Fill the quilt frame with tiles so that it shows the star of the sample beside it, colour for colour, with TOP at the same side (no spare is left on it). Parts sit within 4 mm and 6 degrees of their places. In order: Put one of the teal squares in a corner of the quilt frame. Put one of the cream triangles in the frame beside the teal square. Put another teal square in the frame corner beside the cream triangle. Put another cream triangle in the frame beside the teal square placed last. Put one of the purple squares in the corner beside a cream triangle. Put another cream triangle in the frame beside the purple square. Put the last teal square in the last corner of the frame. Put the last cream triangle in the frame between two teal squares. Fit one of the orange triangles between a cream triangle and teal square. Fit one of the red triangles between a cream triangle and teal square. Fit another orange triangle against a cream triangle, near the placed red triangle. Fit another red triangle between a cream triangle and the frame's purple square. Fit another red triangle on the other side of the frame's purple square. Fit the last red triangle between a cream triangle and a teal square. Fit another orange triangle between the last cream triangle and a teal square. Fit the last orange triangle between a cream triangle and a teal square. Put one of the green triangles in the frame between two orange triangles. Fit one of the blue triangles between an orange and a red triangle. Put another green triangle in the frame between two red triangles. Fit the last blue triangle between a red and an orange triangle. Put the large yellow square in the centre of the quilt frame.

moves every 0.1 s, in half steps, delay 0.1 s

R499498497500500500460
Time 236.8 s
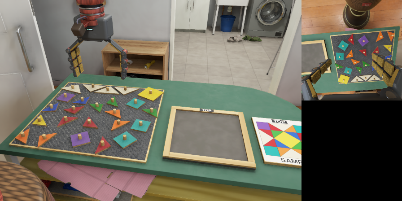C533 R461582413500600500402500521132e425449338

R501500498500500500460
R504506500500500500460
R514516502
R522528505500502500500
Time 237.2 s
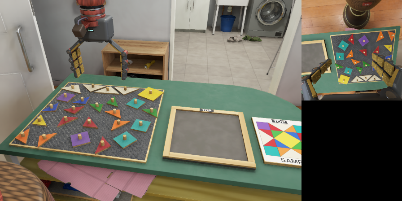C533 R462583413500600500402500521130e425449339

R528538510500504500460
R532544512500504500460
R535546511500502500460
R535546511503502499460
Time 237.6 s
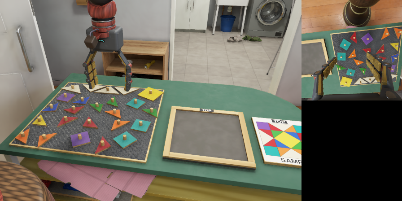C533 R468592416499600499403500524098e430453346

R533546510503502499460
R533546510501504498460
R532546512501504498460
R532546512501502498461
